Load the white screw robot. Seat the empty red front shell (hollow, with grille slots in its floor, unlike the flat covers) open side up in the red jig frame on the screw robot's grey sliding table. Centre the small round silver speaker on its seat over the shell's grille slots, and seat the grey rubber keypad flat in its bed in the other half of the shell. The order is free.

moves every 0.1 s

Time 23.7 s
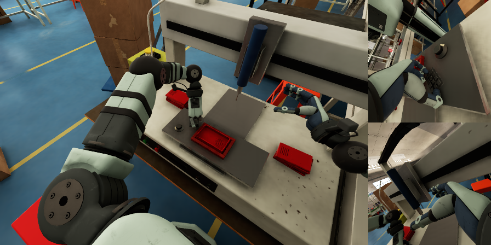C552 R571578337419509558557488581081t513490603i518589604m503590605r489590602e589531248 L511635361514599501499500600030t513490592i513432592m506464557r492465551e476560337

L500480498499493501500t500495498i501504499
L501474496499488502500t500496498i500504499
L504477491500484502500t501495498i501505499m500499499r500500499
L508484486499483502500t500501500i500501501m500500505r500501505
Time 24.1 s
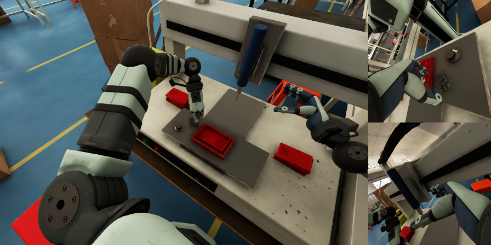C552 R570578336419509558557488581081t513490603i518589604m503590605r489590602e589531247 L512627360512599501483501599022t513485590i514437591m506463557r492465550e475551336

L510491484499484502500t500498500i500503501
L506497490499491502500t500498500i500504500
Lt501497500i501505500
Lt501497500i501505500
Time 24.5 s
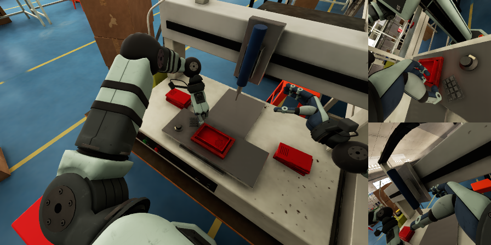C552 R570578337419509558557488581081t513490603i518589604m503590605r489590602e588531248 L514625357509600501469502595018t513483590i514441591m506464562r492466555e477545333

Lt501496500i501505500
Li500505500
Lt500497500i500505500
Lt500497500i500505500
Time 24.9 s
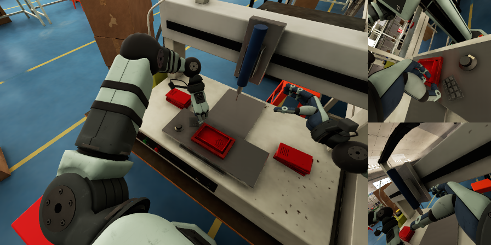C552 R570578337419509558557488581081t513490603i518589604m503590605r489590602e589531248 L514625357509600501469502595011t514479591i515447592m506464562r492466555e477545333

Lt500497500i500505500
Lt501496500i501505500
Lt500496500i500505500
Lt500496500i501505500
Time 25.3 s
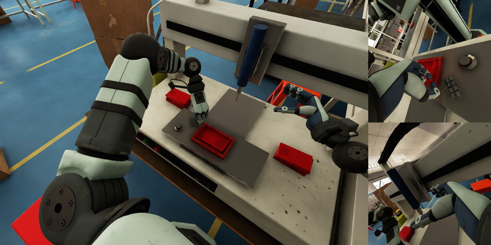C552 R570578337419509558557488581081t513490603i518589604m503590605r489590602e589531247 L514625357509600501469502595004t515474591i515453592m506464562r492466555e477545333

Lt500496500i501505500
Lt500496500
L499495498t500501500i499492500
L498486498t500505500i498488500
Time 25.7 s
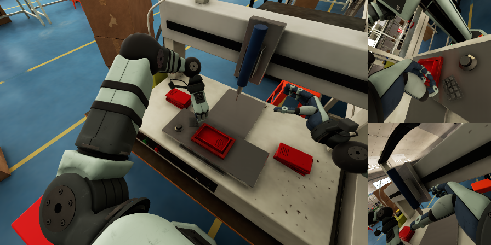C552 R570578337419509558557488581081t513490603i518589604m503590605r489590602e589531247 L514624357509600501470502595000t515471591i516456592m506464562r492466555e476545333

L493476498t500509501i498486500
L483469498t499510500i498488499
L472466498t499511500i499489499
L463472498t498511500i499489500
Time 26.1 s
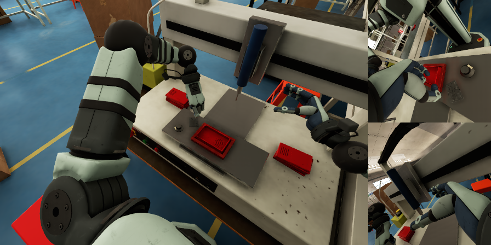C552 R570578336419509558557488581081t513490603i518589604m503590605r489590602e588531247 L508613356510600501469502595018t514482591i514439591m506464562r492466555e470537331

L458477498t499511502i499489503e471480491
L457480497t499509503i499492504e473483491
L461482497e475488492
L470487498i500498501
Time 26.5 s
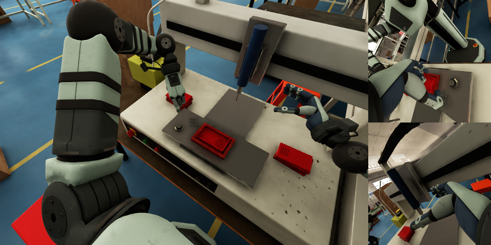C552 R571578337419509558557488581081t513490603i518589604m503590605r489590602e589531248 L491604356510599501469502595035t513493594i513428595m506464562r492466555e459529327

L482492498
L492495498
hold
hold
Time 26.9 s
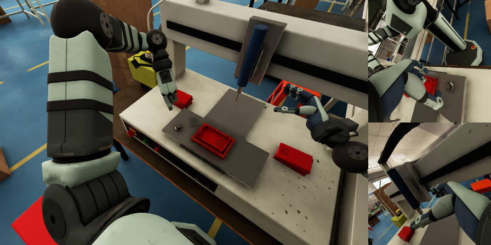C552 R571578337419509558557488581081t513490603i518589604m503590605r489590602e589531248 L486602356510600501470502595036t512494594i513427595m506464562r492466555e456528326

hold
L500500498
hold
L506506499501502499500
L513513501501504498500
L521522504501507497500
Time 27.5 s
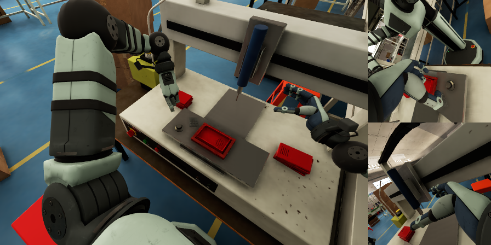C552 R571578337419509558557488581081t513490603i518589604m503590605r489590602e589531248 L489605356511599502472502596036t512494594i513427595m506464562r492466555e459530327

L527528505501510495500
L531532505501511494500
L532533505502512494500
L529531505502511495500
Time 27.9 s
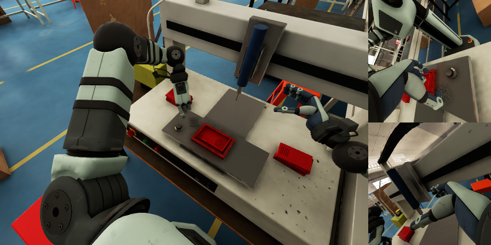C552 R571578337419509558557488581081t513490603i518589604m503590605r489590602e589531247 L501618359518598501488501599036t512494594i513427595m506464562r492466555e467542333

L525526504502510495500
L518520502501507496500
L512513501501504497500
L507506500501502498500
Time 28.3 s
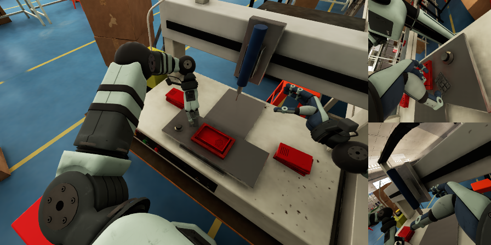C552 R570578336419509558557488581081t513490603i518589604m503590605r489590602e588531247 L509627361523597500498500600036t512494594i513427595m506464562r492466555e471552336

L503502499
L501500498
hold
hold
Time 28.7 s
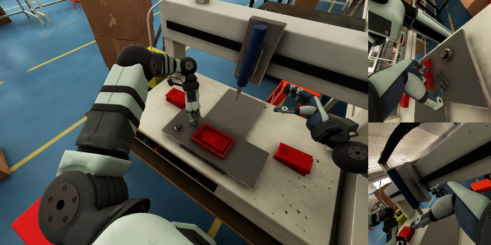C552 R570578336419509558557488581081t513490603i518589604m503590605r489590602e589531247 L510628362524597500499500600036t512494594i513427595m506464562r492466555e472553337

L501507497
L502514496
L502515496500499500500
L502511497
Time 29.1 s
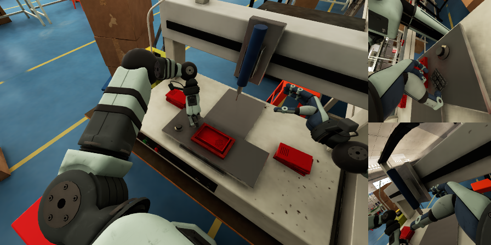C552 R570578337419509558557488581081t513490603i518589604m503590605r489590602e589531247 L511633361524597500498500600036t512494594i513427595m506464562r492466555e473555337

L500509498
L500508498t500499499i500502498
L500505498t500495496i500505496
L500503497
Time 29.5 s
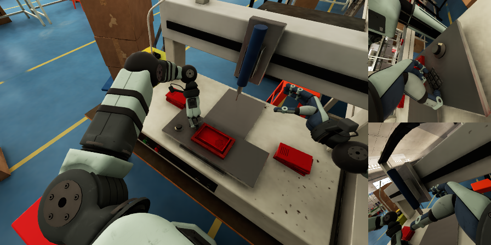C552 R570578337419509558557488581081t513490603i518589604m503590605r489590602e589531248 L511636361524597501498500600032t512491592i513430592m506464562r492466555e474557337

Lt501495498i500504498
L500501498t500499501i500501501
L499501498t500497501i500504501m500500499r500500498
Lm500500497
